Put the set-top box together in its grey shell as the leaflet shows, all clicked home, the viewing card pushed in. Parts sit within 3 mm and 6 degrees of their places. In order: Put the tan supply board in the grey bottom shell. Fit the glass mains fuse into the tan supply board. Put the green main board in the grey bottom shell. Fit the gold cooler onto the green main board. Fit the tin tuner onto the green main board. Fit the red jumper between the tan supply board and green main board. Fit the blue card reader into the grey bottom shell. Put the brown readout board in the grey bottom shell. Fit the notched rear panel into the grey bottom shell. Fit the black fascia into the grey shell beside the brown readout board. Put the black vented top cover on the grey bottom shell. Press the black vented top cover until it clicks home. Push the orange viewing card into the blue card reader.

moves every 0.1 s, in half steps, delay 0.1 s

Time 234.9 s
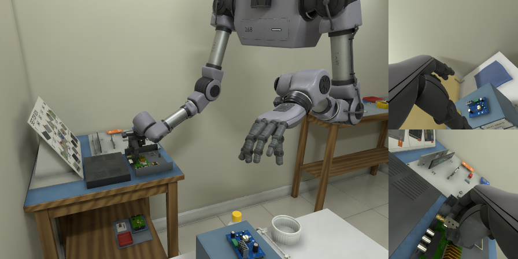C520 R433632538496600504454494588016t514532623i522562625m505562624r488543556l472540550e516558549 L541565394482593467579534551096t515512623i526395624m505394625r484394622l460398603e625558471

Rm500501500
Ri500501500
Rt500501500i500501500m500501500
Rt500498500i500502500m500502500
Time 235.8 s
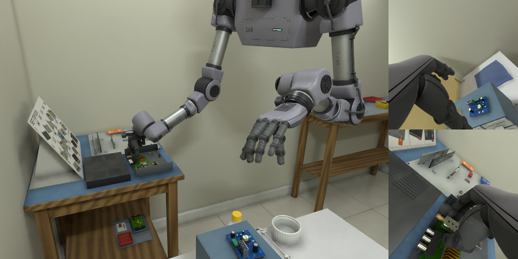C520 R433631538498600504454495589035t515522624i523571625m505572625r489541561l473539554e515558549 L542565394482593467579534551096t515512623i526395624m505394625r484394622l460398603e625558471

R500458500i500499500r500500503l500499504
R497458508l500499503
R480466540495498496500
R460478577490496493500
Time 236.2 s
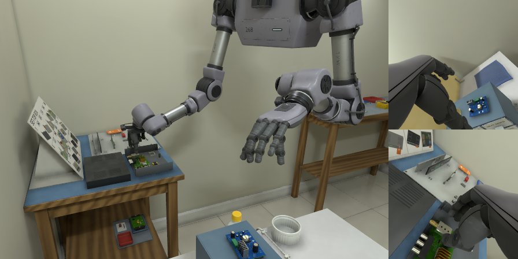C520 R433623538498600504454495589034t515522625i523571625m505571626r489540566l473538559e517559551 L542565393482593467579534551096t515512623i526395624m505394625r484394622l460398603e625558471

R449484602490492493500
R449484602490490493500t500501500
R450486600491488496500
R450484600492486497500
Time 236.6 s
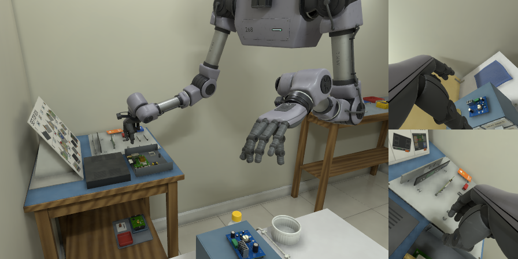C520 R424619556502600497449503586033t515522625i523571625m505571626r489540566l473537560e511557568 L542565394482593467579534551096t515512623i526395624m505394625r484394622l460398603e625558471

R450486603496480499500
R453486600497476500500
R454490598499472502500
R456492592500468500500
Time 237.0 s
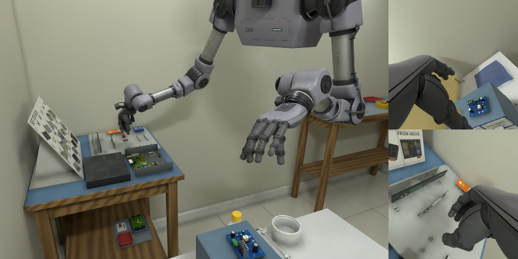C520 R414616577504600494438508578033t515523625i523571625m505571626r489540566l473537560e504551588 L542565394482593467579534551096t515512623i526395624m505394625r484394622l460398603e626558471

R462494581502464501500
R465496574502462501500
R473500560502464501500
R478502549504464501500
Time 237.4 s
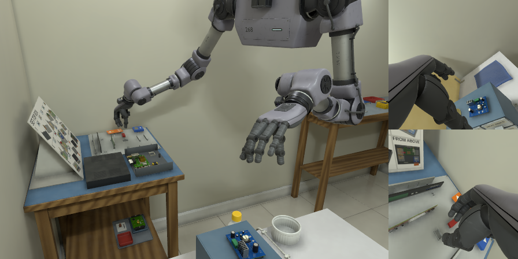C520 R406615594506600496421507561033t515523625i523571625m505571626r489540566l473537560e500542602 L542565394482593467579534551096t515512623i526395624m505394625r484394622l460398603e625558471

R484504538504464501500
R486506535504462501500
R488506529503462502500
R492508524503464502500
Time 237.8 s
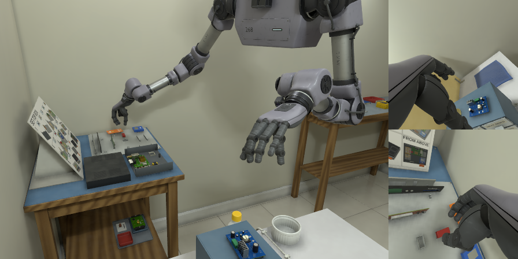C520 R402616603506600500408506538033t515523625i523571625m505571626r489540566l473537560e499538607 L542565394482593467579534551096t515512623i526395624m505394625r484394622l460398603e625558471

R494508518504464501500
R495510516504464501500
R496510512503462502500
R500510510505462504500
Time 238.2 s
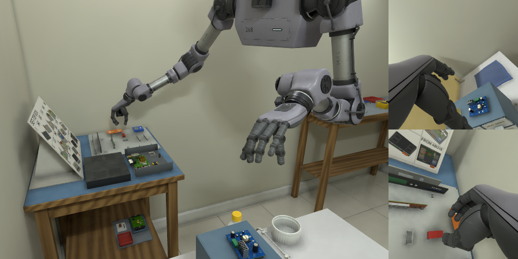C520 R401617608505600504401504513033t515523625i523571625m505571626r489540566l473537560e498536609 L542565394482593467579534551096t515512623i526395624m505394625r484394622l460398603e625558471

R504510505508464503500
R504510501508464503500
R505512496508464506500
R506512495507464508500
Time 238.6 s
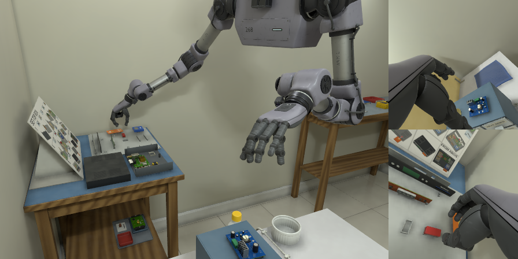C520 R401620609501600509401502486033t515523625i523571625m505571626r489540566l473537560e498535610 L542565394482593467579534551096t515512623i526395624m505394625r484394622l460398603e625558471

R508516493507466508500
R506514495508468506500
R504510495506480505500
hold
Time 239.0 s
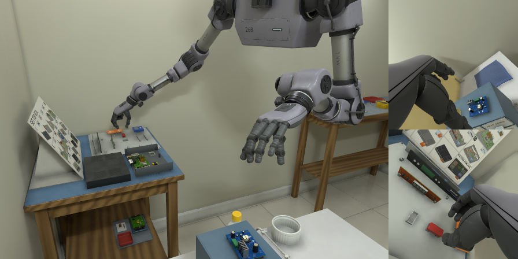C520 R402622608493599514407499463033t515523625i523571625m505571626r489540566l473537560e498535611 L542565394482593467579534551096t515512623i526395624m505394625r484394622l460398603e625558471

hold
hold
R502520501498500499500
R502540501
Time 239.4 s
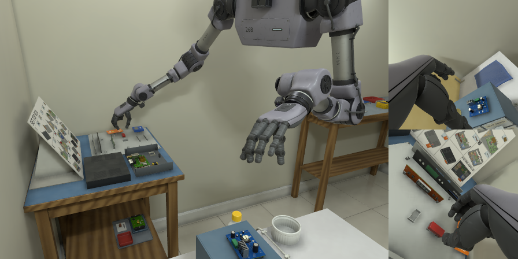C520 R402623608491598515409498459033t515523625i523571625m505571626r489540566l473537560e498535610 L542565394482593467579534551096t515512623i526395624m505394625r484394622l460398603e625558471

R501548498
R501544498t500502500i500498500m500498500
R500534500500500500500t500506500i500495500m500494500
R500520500i500495500
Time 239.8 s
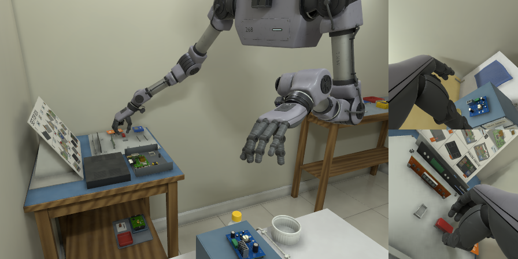C520 R402631608492599514409498459032t515523625i523570625m505571626r489540566l473537560e494538603 L542565394482593467579534551096t515512623i526395624m505394625r484394622l460398603e625558471

R500508500t500506500i499495500m500494500
Rt500505500i499495500m500494500
Rt500505500i499495500m500494500
Rt500505500i499494500m500494500
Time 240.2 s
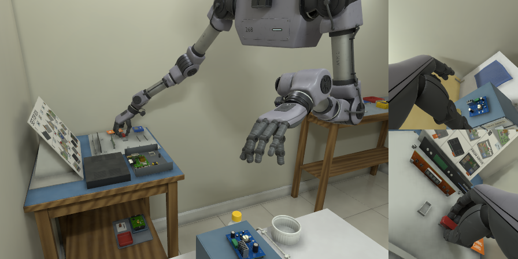C520 R403634608492599514409498459018t515530625i522564626m505563626r489540566l473537560e492539600 L542565394482593467579534551096t515512623i526395624m505394625r484394622l460398603e625558471

Rt500501500i499494500m500497500
Rt500502499i500498499m500498499
Rt501512496i500495498m500494497r500500499l500500499
Rt502522492i499492496m500490495r500500497l500500497
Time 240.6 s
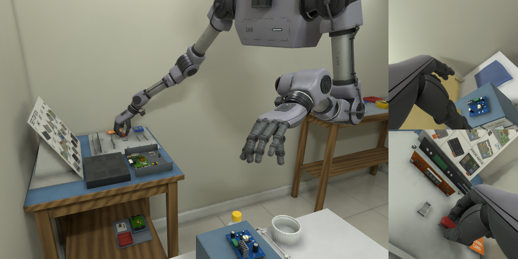C520 R402634608492599514409498459014t515531625i522559626m505560626r489540566l473537560e492539600 L542565394482593467579534551096t515512623i526395624m505394625r484394622l460398603e625558471

Rt503528489i499488496m500487494
Rr500500497
Rt503525490i499487496r500500497l500500498
Ri499487495l500500498
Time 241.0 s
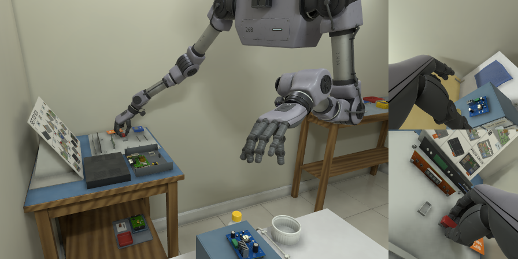C520 R403634608492599514409498459011t514534624i522560625m505559626r489540563l473537557e492539600 L542565394482593467579534551096t515512623i526395624m505394625r484394622l460398603e625558471

Rr500500497l500500498
R499494502r500501497l500500498
R499484502
R499466502t504525490r500501497l500501498
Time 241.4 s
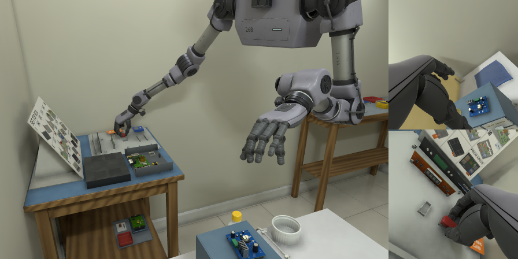C520 R402634608492599514409498459010t514534624i522559625m505559626r489541559l473537554e493539600 L542565394482593467579534551096t515512623i526395624m505394625r484394622l460398603e625558471

R501450498
R509444482
R522446461r500501499l500501499
R536462432
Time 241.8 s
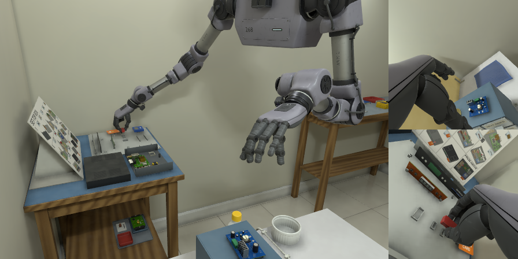C520 R403625607492599515409498459010t515534624i522559625m505559626r488542557l473538553e498536609 L542565394482593467579534551096t515512623i526395624m505394625r484394622l460398603e625558471

R546476412
R553486400l500501499
R554490398
R552492401500498500500
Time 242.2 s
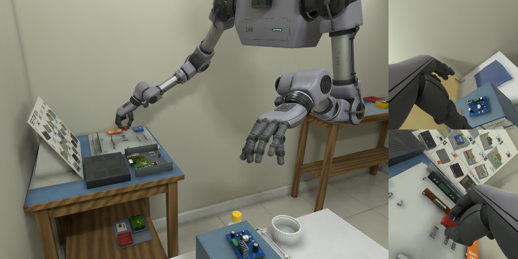C520 R411618590492599515409498459010t515534624i522559625m505559626r488542556l472539552e508536615 L542565394482593467579534551096t515512623i526395624m505394625r484394622l460398603e625558471

R552492401
R550494403
R552496401
R552500401498498499500
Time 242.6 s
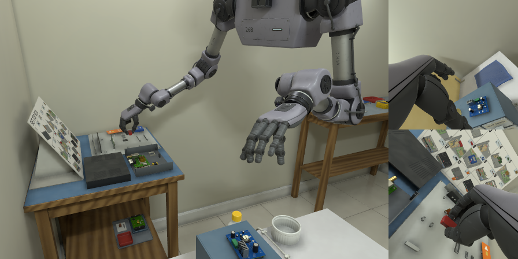C520 R422617570491598515409498459010t515534624i522559625m505559626r488542556l472540551e517544609 L542565394482593467579534551096t515512623i526395624m505394625r484394622l460398603e625558471

R552502401
R552506401
R553508400
R552510401
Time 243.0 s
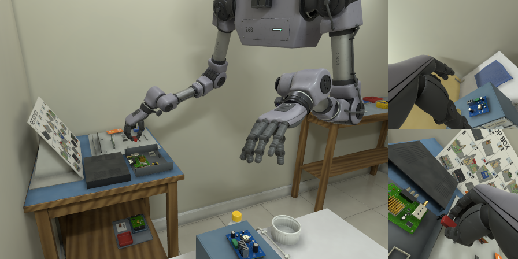C520 R433617550491599514409498458010t515534624i522559625m505559626r488542556l472540551e527554594 L542565394482593467579534551096t515512623i526395624m505394625r484394622l460398603e625558471

R552512401500498500500
R550514403
R548516409
R538530429
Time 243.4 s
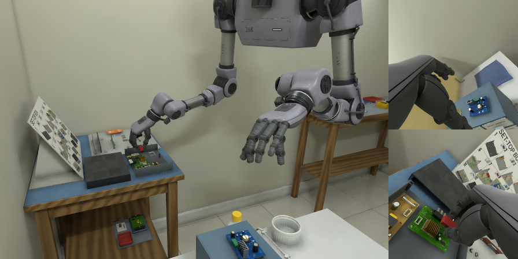C520 R443619530491599514410498457010t515534624i522559625m505559626r488542556l472540551e538560574 L542565394482593467579534551096t515512623i526395624m505394625r484394622l460398603e625558471

R522542457
R510534483
hold
R500502500
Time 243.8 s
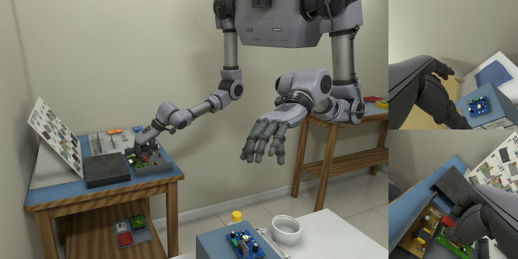C520 R448626519491599515410498457010t515534624i522559625m505559626r488542556l472540551e542561563 L542565394482593467579534551096t515512623i526395624m505394625r484394622l460398603e625558471

hold
R499502502
R500512500503500500500
R500522500506500499500
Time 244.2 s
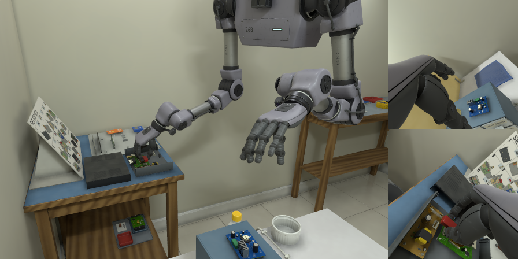C520 R448626519491599514410498457010t515534624i522559625m505559626r488542556l472540551e542561563 L542565394482593467579534551096t515512623i526395624m505394625r484394622l460398603e625558471

R500524500506500499500
R500520500
R502516501
R502512501
